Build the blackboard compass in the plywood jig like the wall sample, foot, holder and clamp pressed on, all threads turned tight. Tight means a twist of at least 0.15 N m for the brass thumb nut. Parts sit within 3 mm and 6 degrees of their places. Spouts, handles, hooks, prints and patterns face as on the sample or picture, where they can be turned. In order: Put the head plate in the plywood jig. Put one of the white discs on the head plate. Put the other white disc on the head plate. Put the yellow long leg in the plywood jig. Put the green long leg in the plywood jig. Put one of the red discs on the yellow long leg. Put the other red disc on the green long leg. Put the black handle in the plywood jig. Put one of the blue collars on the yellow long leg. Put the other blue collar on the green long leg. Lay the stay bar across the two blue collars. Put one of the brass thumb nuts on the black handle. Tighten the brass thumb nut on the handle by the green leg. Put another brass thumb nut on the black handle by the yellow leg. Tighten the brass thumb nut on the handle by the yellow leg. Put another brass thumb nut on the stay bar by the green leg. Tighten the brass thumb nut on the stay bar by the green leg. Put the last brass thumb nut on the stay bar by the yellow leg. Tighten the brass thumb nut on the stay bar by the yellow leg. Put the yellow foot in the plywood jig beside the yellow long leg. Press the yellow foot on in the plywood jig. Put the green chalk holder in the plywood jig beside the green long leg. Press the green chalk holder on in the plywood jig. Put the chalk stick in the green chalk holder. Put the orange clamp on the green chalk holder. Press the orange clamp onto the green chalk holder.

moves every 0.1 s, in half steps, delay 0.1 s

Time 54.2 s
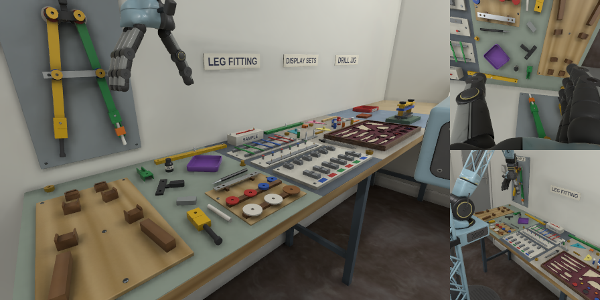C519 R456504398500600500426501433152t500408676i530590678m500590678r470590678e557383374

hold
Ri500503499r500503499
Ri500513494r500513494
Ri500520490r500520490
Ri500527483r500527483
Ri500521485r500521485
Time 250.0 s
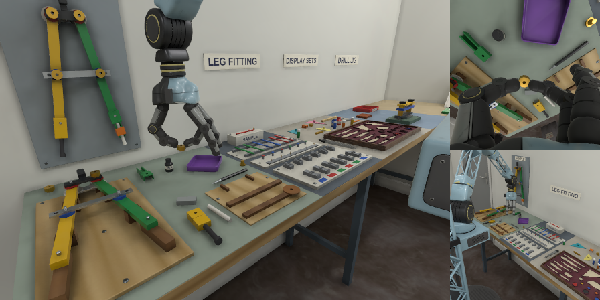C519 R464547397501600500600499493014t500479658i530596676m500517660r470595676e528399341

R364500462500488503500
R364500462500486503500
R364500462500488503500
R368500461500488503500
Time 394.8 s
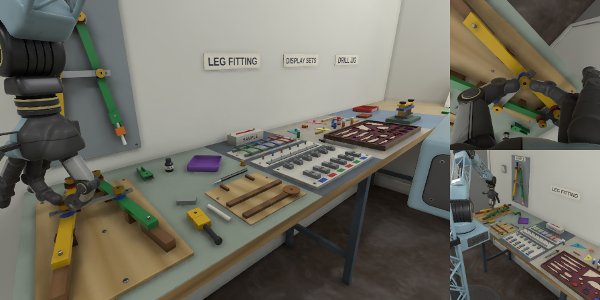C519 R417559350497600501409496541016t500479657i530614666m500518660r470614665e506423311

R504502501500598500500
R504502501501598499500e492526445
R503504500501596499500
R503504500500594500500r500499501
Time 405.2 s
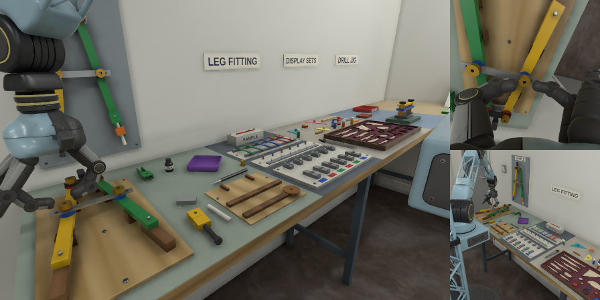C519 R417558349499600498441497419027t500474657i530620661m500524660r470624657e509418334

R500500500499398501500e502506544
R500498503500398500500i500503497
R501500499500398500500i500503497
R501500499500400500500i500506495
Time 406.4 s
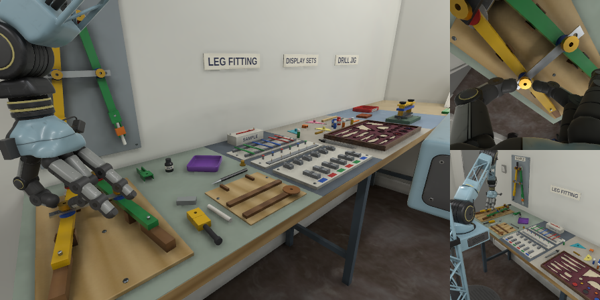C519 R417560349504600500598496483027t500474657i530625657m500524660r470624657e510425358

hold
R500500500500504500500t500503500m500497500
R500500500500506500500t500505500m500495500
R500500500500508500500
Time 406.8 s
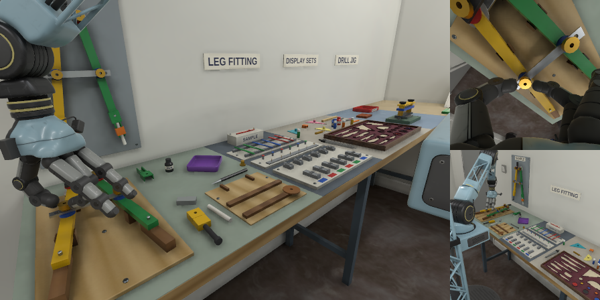C519 R417560349504600500598496483026t500474657i530625657m500523660r470624657e510425358

R501500501500510500500t500504500m500499500
R501500501500516500500t500499500m500501500
R501500499500530500500t500501499i500498502m500495498r500498502
R501500499500560500500t500504497i500493506m500490495r500494505
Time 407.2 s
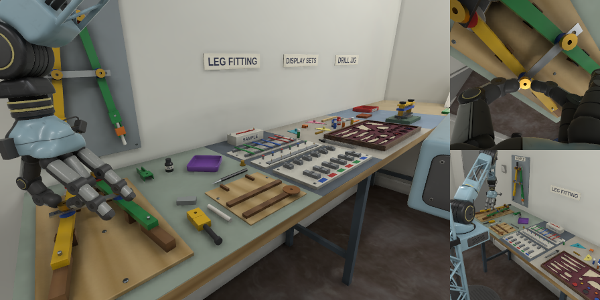C519 R417560349504600500597496475020t500478658i530625657m500521660r470624657e509425357

R501500501500588500500t500507497i500493506m500487494r500493506e497488466
R500500503500602500500t500506497i500492506r500492506
R501500501500604500500t500505498i500492506m500492497r500492506
R501500501500604500500i500492506r500492506
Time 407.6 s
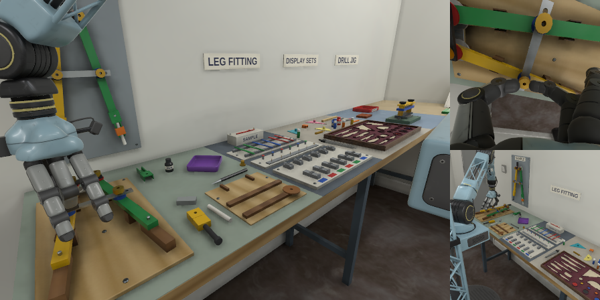C519 R417560349503600498570497428016t500479657i530617663m500517658r470617663e509423351

R501500501500606500500i500492505r500492505e498490453
R501500501500606500500t500502499i500494504m500496499r500492505
R501502501500604500500i500497501m500497500r500497502
R501502501500604500500i500502499r500502499
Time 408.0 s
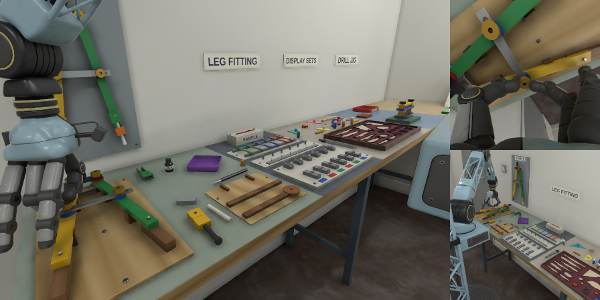C519 R417560349500600497501497400016t500478657i530608670m500517659r470607670e509421342

R503502500500604500500i500504497m500497499r500505497e495494448
R503502500500602500500i500504497r500505497
R503502500500600500500i500503498
R501504501500600500500r500502498
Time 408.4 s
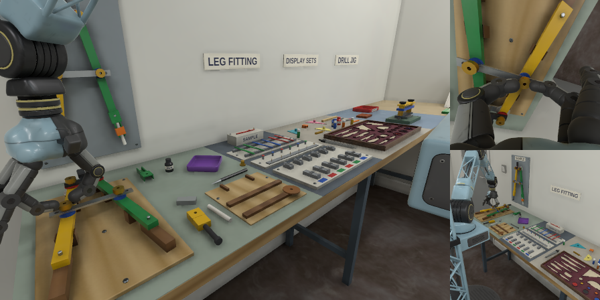C519 R417560349498600497433496425016t500479657i530610668m500518660r470611668e508419332

R503504500500600500500e494508441
R503502500500600500500i500501500r500501499
R503502500501600499500
R501504501500600497500t500501500m500496498
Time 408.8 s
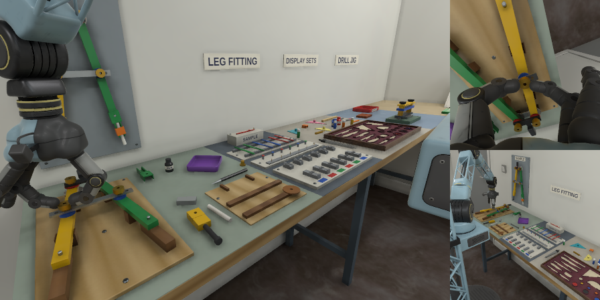C519 R417560349496600500400496497016t500479657i530614666m500518660r470613666e507421319

R501504501500598500500i500501499
R503504500500596500500i500502498e494518446
R504504501500596500500m500496499
R503504500500596500500i500499500
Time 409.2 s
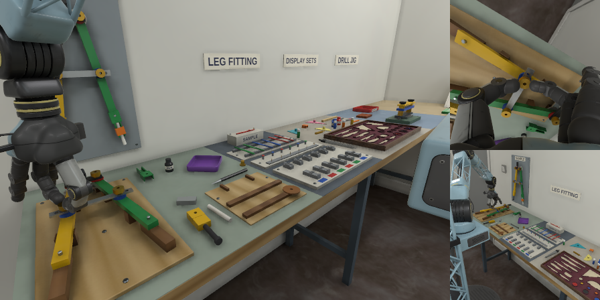C519 R417560350497600502417496555016t500479657i530614666m500518659r470613666e506423311

R504504501500596500500
R504504501501598499500e489532451
R503504500500588497500
R503504500500554500500
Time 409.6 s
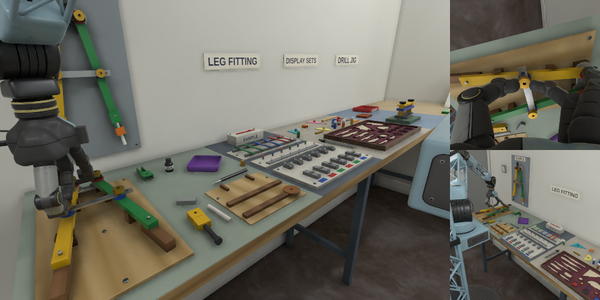C519 R417560350499600503472496596017t500478657i530613666m500518659r470612666e504428301

R501504501500520500500
hold
hold
R503504500500496500500m500498499
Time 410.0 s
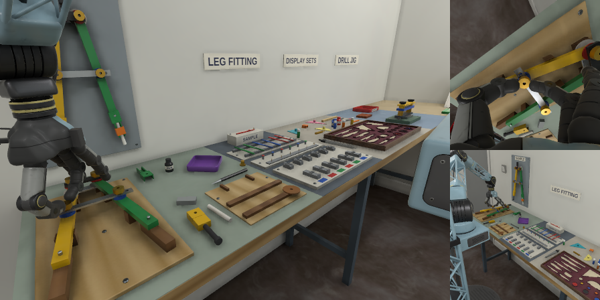C519 R417560350500600504496496600016t500478657i530613666m500518659r470612666e504430298

R503504500500494500500t500501500m500499500
R503504500500490500500t500499500m500501500
R501502501500480500500
R501498501500450500500t500498500m500501500e503488517
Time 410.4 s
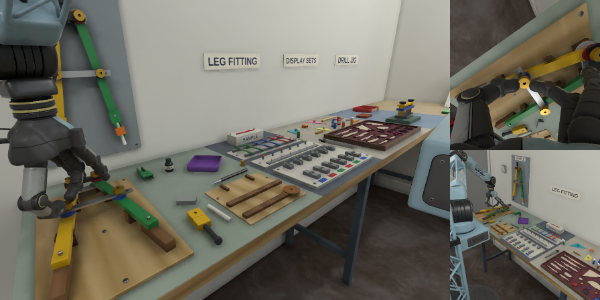C519 R418560350499600504493496600017t500478657i530613666m500518659r470612666e504430299

R500494500499420499500t500498500m500502500
R500490500500404500500t500496500m500504500
R499490501500400500500t500498500i500503498r500503498
R501492499500402500500i500507495m500503501r500507495
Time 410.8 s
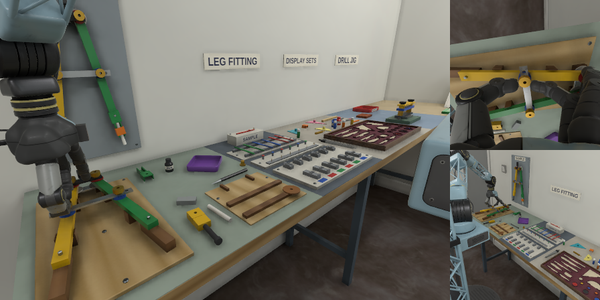C519 R418559350498600503440496580023t500475657i530613666m500521659r470613666e506424307

R501496499500402500500i500509494r500509493e506480545
R500498500500402500500t500500501i500508494r500508494
R500500500500402500500i500505496r500505496
R500500500500404500500m500501500r500503498
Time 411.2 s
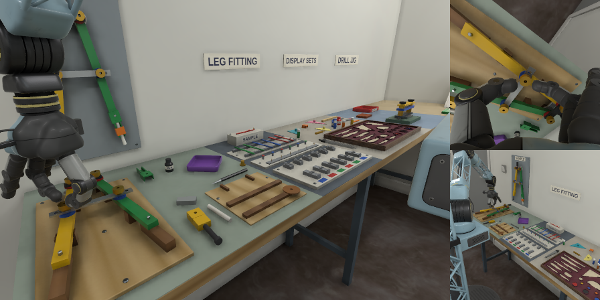C519 R417558350497600501403496522026t500474658i530622659m500523660r470623658e507420317

R500498500500402500500
R500498500500400500500e503494551
R500500500500400500500r500501499
R500500500499400499500
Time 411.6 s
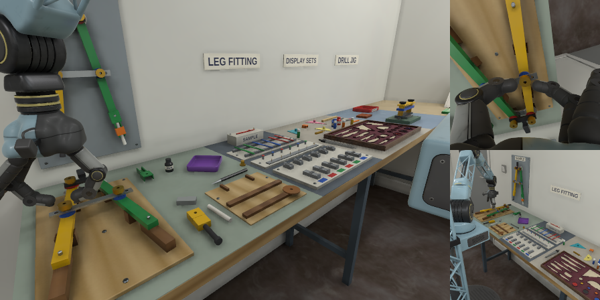C519 R417558350497600499412497453026t500474658i530624657m500524660r470624657e508418328

R500498500500398500500
R500498503500398500500e503502548
R500498500500398500500
R500500500499400499500
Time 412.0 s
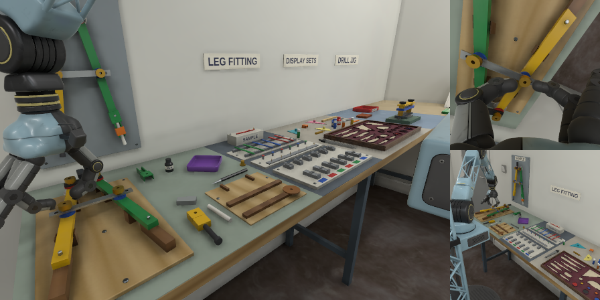C519 R417558349499600497466497406026t500474658i530624657m500524660r470625657e509419338

R500500500499400499500
R500500500499398501500e502508541
R501500499499398501500
R500504500500398500500
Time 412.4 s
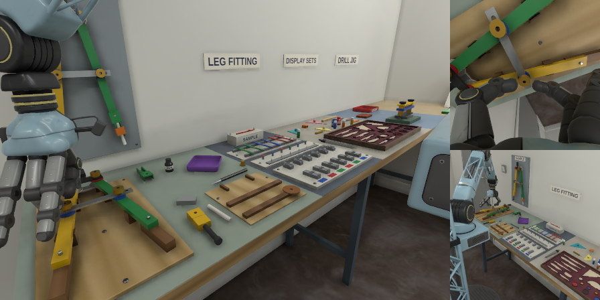C519 R417558349501600497528497404026t500474658i530624657m500524660r470625657e509420345

R499508501500400500500
R500510500500400500500
R501510499500400500500
R500508500500416500500
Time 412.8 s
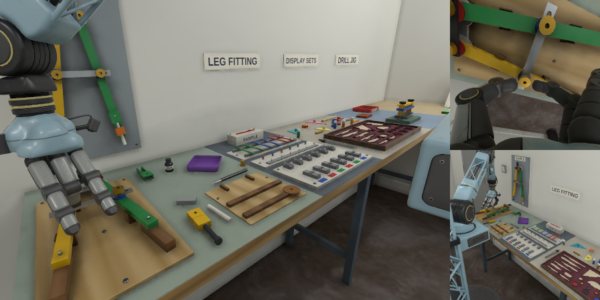C519 R417559349503600499589496455026t500474658i530624657m500524660r470625657e509424355

R500504500500454500500
hold
hold
hold
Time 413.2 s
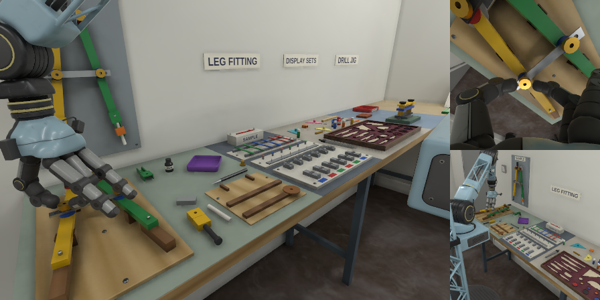C519 R417560349504600500599496484026t500474658i530624657m500524660r470625657e509425358

R500500500500504500500t500503500m500497500
Rt500505500m500495500e500496492
R500500500500506500500
R501500501500510500500t500504500m500495500
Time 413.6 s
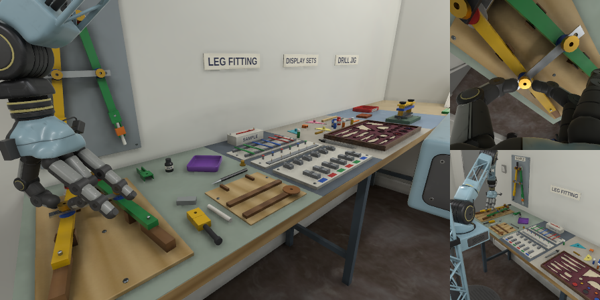C519 R417560349504600500598496482021t500477658i530624657m500521660r470625657e509425356

R501500501500518500500t500500499m500497499r500499501
R501500501500530500500t500503497i500497503m500492496r500495504
R501500501500560500500t500506495i500493506m500488493r500493506
R501500501500588500500t500507496i500491508r500492506
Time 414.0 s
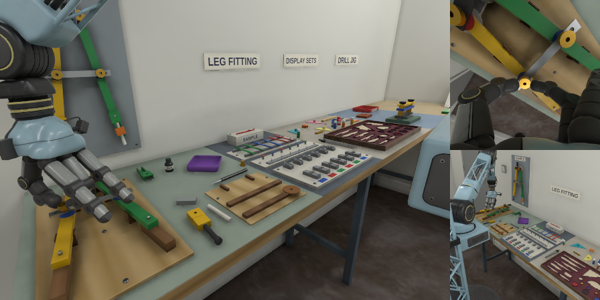C519 R417560349504600499595496470019t500477658i530624658m500519660r470623658e509424355

R500498500500604500500t500508497i500490508m500488495r500492506
R500500500500606500500i500492506r500492506e498488456
R501500501500606500500i500494504r500492505
R501502501500606500500m500488494r500492505
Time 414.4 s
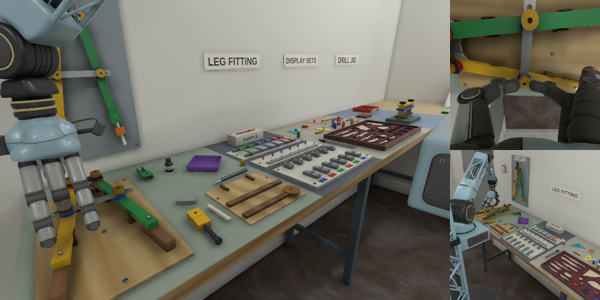C519 R417560349502600497555497416017t500478657i530612667m500518659r470613666e509422349

R501502501500606500500i500498501r500492505
R503502500500606500500i500496502r500492505e497492449
R503502500500604500500i500495503r500492505
R503502500500602500500i500494503r500494503
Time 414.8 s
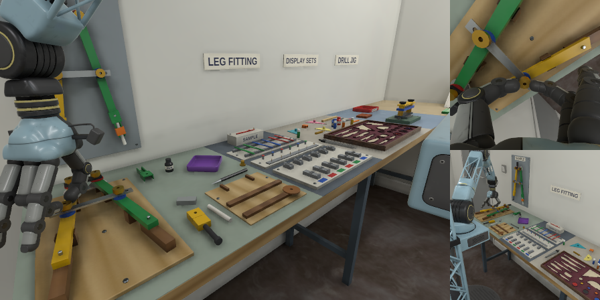C519 R417560349499600497473497404016t500479657i530606671m500518659r470602673e508420337

R503502500500600500500
R503502500500600500500i500496502m500487494
R503502500500600500500i500495502r500498500e494504444
R503502500500602500500
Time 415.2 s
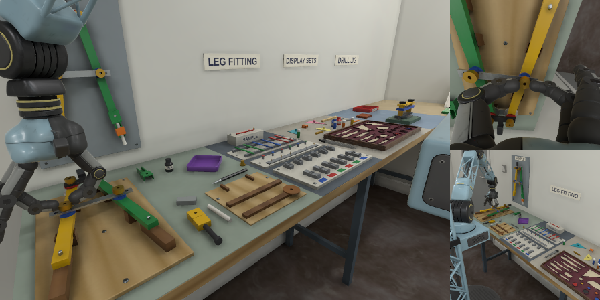C519 R417560349497600498421496439016t500479657i530601674m500518660r470597676e508419330

R503502500500602500500i500496502r500498501
R503504500500600500500
R503504500500600500500e492516442
R503504500500600500500
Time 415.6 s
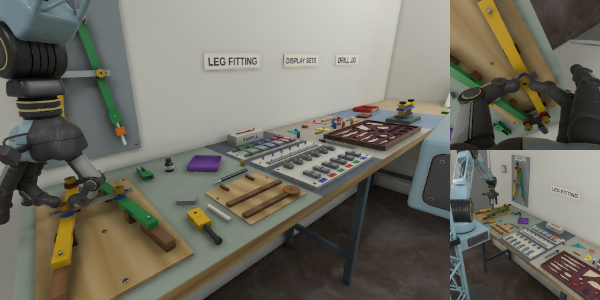C519 R417560350496600500400496507016t500479657i530596676m500518660r470595676e507421319

R503504500500598500500
R501504501500596497500
R501504501500596497500e489528448
R504504501500596500500
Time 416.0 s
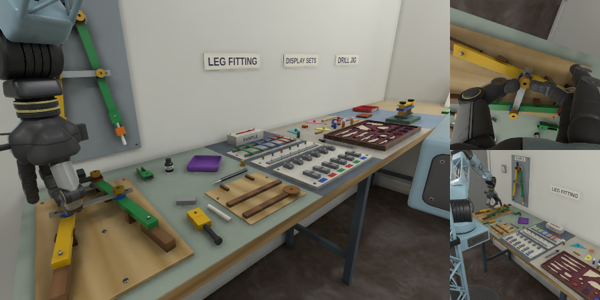C519 R417560350497600502428497570016t500479657i530596676m500518660r470595677e505425308

R504504501501596501500
R503504503500592500500
R501504501501562499500
hold
